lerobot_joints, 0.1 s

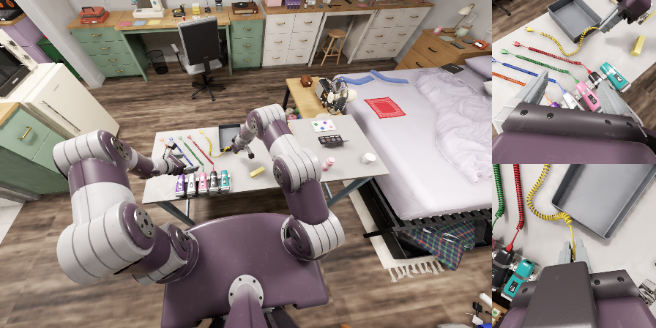R joints -14 58 16 77 55 13 -81, 576 -20 876, 31 27 -91, 67 -74 1, 11. L joints 23 4 68 87 93 37 23, 461 211 975, 53 -43 -73, -71 -69 -11, 94. Torso joints 781. Camera 11 -8 1641, 52 -7 -85, -13 -99 0
{"right_j1.pos": -13.7, "right_j2.pos": 57.7, "right_j3.pos": 16.0, "right_j4.pos": 77.0, "right_j5.pos": 55.2, "right_j6.pos": 13.0, "right_j7.pos": -80.7, "right_grip.pos": 12, "left_j1.pos": 22.6, "left_j2.pos": 3.5, "left_j3.pos": 68.3, "left_j4.pos": 86.5, "left_j5.pos": 93.3, "left_j6.pos": 36.8, "left_j7.pos": 23.1, "left_grip.pos": 100, "t1.pos": 780.6}

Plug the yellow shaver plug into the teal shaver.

{"right_j1.pos": -17.9, "right_j2.pos": 58.8, "right_j3.pos": 12.8, "right_j4.pos": 80.9, "right_j5.pos": 55.9, "right_j6.pos": 7.5, "right_j7.pos": -69.3, "right_grip.pos": 0, "left_j1.pos": 22.6, "left_j2.pos": 3.5, "left_j3.pos": 68.3, "left_j4.pos": 86.5, "left_j5.pos": 93.3, "left_j6.pos": 36.8, "left_j7.pos": 23.1, "left_grip.pos": 100, "t1.pos": 780.6}
